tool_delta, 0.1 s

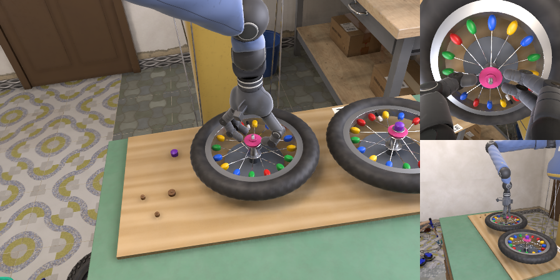R 41 683 740, 1 100 0, -85 1 53, 47, tips 0 -36 158, 15 34 160, -15 34 160. Camera 789, -8 67 74, 99 11 0

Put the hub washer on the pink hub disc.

R491495482500500500495t500503500i500496500m500496500
